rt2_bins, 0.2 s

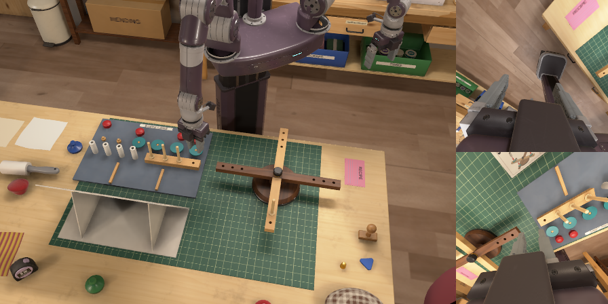R 284 -392 191, 0 1 -100, -82 -57 -1, 28. L 285 344 313, 0 0 -100, 0 -100 0, 94. Base. Camera 1168 -665 1311, -57 25 -78, 42 91 -1

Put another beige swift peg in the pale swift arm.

0 95 111 125 129 128 162 179 128 128 128 128 128 128 0 128 128 128
